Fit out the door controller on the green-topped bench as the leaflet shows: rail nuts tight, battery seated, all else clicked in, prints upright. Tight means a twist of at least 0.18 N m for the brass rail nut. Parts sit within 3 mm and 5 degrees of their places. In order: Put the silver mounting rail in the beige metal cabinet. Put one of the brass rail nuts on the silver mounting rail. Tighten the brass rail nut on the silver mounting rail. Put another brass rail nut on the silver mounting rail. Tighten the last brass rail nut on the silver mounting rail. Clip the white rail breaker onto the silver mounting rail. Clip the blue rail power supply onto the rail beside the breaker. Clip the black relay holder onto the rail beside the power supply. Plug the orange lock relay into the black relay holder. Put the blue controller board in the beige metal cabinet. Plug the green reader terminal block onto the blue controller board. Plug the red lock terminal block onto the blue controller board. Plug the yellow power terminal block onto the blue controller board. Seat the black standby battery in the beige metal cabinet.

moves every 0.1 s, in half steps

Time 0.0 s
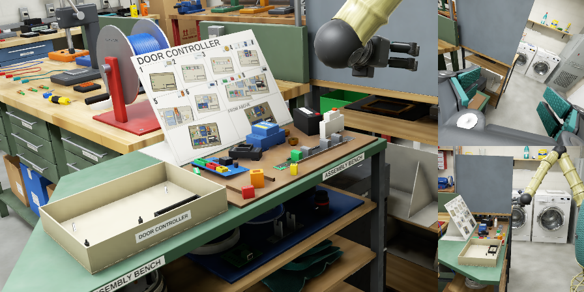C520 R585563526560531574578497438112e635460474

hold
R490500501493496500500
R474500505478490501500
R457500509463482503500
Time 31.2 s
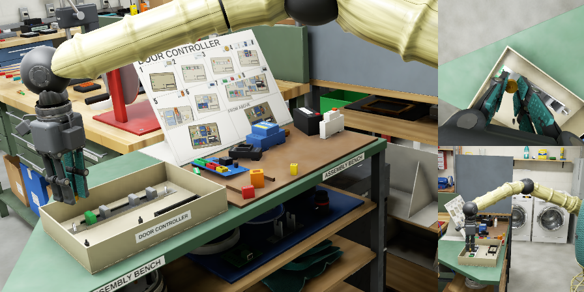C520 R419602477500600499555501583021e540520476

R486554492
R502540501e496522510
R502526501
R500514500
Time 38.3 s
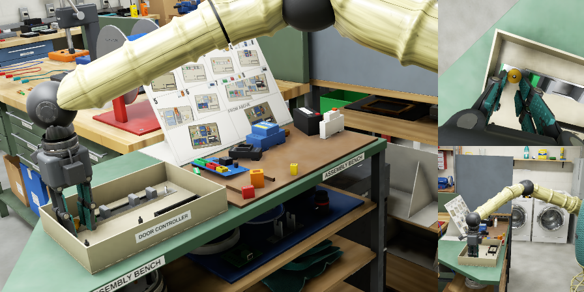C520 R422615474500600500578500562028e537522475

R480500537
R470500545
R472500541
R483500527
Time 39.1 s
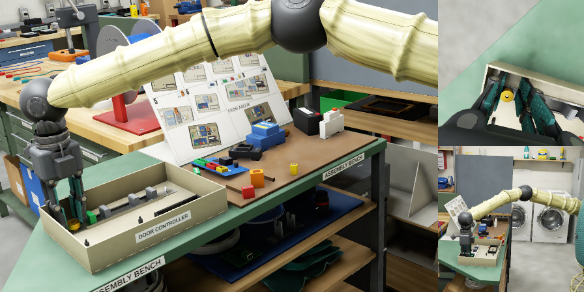C520 R416615482500600499579501562028e533531474

R494500491
R505500477
R522498464
R530498455
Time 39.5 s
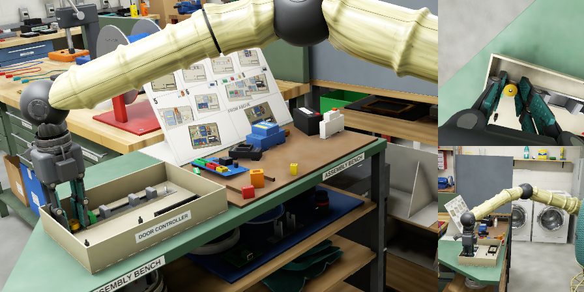C520 R418615477500600500578500562027e534528473

R529498457
R520498475
R513498498
R495498520e501516510
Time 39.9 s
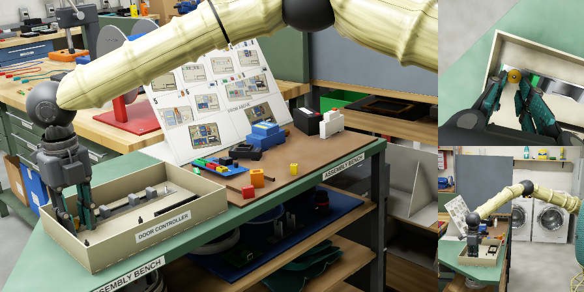C520 R422615474500600500578500562028e537522475

R480500537
R471502543
R471502539
R477500521
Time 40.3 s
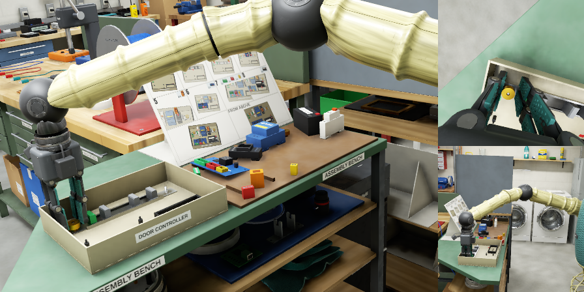C520 R416615481500600499578501562028e533530474

R487500502
R505500480
R520500463
R530498455
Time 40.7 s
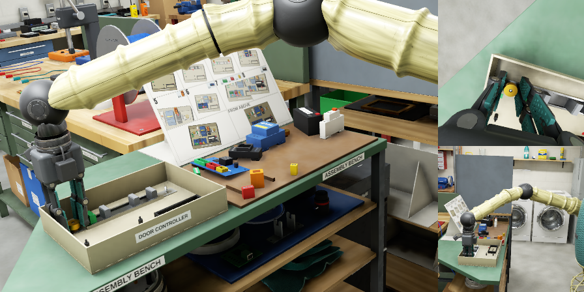C520 R418615477500600500578500562027e534528473

R531498458
R523498474
R512498496
R496498521e501516510
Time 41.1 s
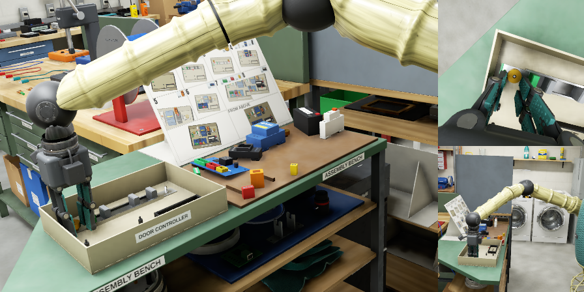C520 R422615474500600500578500562027e537522475

R480500537
R471500543
R472500541
R476500523
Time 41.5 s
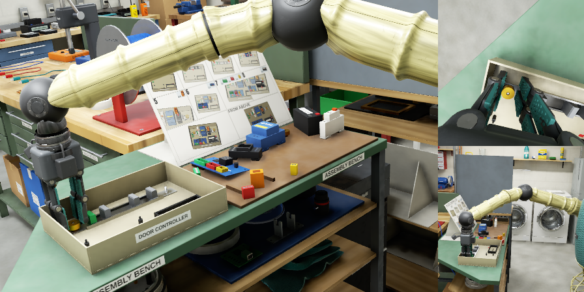C520 R416615481500600499578501562028e534530474

R486500500
R504500479
R522500464
R530500455
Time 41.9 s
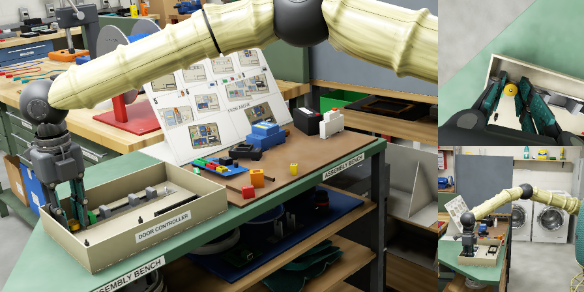C520 R418615477500600500578500562027e534528473

R529498457
R523498474
R512498496
R496500521
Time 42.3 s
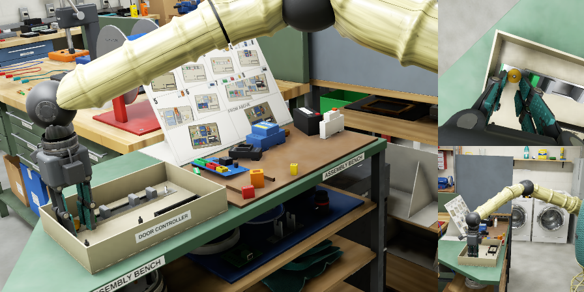C520 R422615474500600500578500562027e537522475

R482500533498496499500
R481500523500478500500e489530503
R490500508502460501473e495524508
R496500500500468500500e498514503
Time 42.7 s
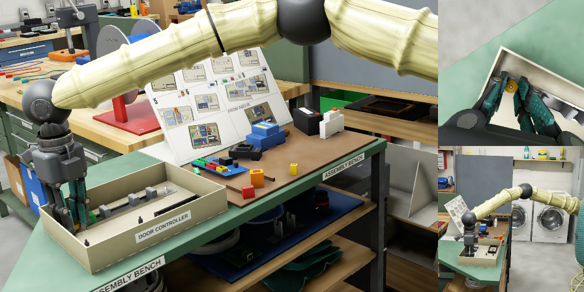C520 R419615478500600499565501576023e536528476

hold
hold
R500500500502504501500
R500500500502520501500
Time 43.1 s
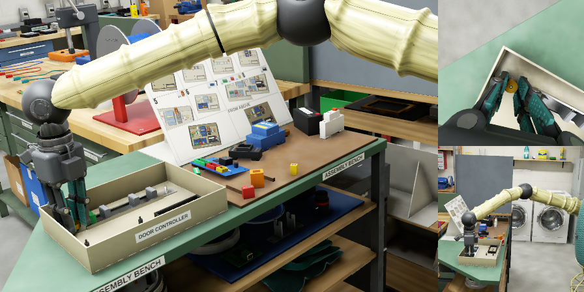C520 R419615478500600500566500575022e535528475

R500500500500532500500
R500500500500524500500
hold
hold
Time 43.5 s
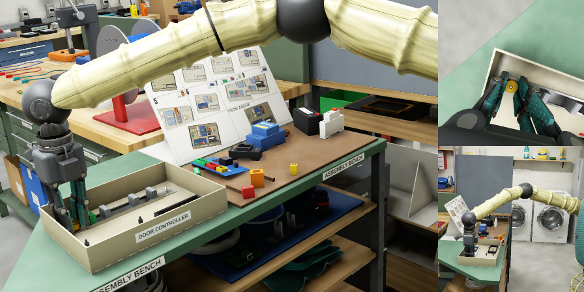C520 R419615478500600500575500566022e535527475

R500500500500518500500
R500500500500534500500
R500500500500526500500
hold
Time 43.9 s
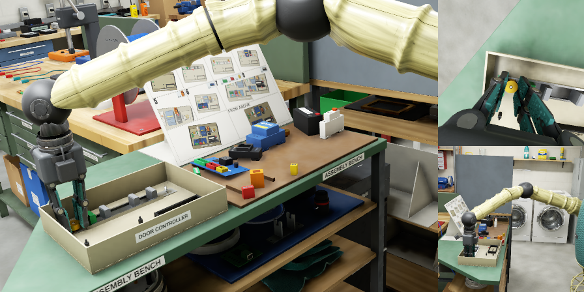C520 R419615478500600500585500553022e535526474

hold
R500500500500520500500
R500500500500534500500
R500500500500526500500
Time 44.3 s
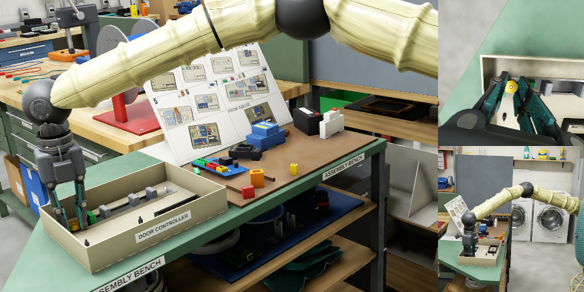C520 R419615478500600500592500539022e535525473

hold
hold
R500500500500500500510
R500500500500500500504
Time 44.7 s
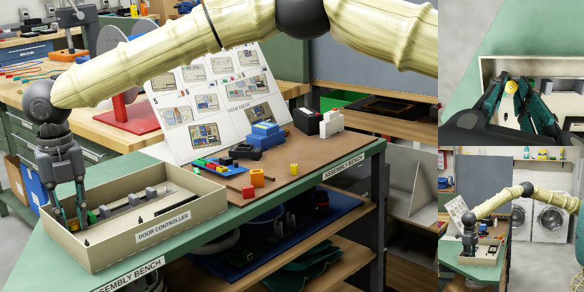C520 R419615478500600499593501538029e535525472

hold
hold
R501500498500496500500
R498500496500468500500e499514509
